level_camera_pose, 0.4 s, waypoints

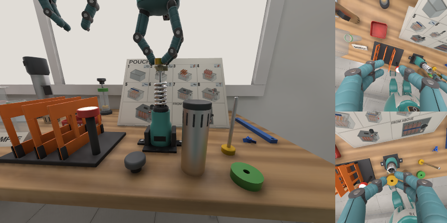R -19 -53 277, 0 100 1, 98 0 -19, 14, tips 0 -16 145, 12 15 146, -12 16 146. L -230 -140 321, 0 100 0, 98 0 17, 31, tips 0 25 145, 12 -23 146, -12 -23 146. Base. Camera 167, 0 26 97, 100 0 0
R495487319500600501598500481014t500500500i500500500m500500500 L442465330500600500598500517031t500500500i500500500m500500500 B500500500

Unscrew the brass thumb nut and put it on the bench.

R496487318500600500573499568000t500513494i500493497m500491497 L443465330500600500598500517031
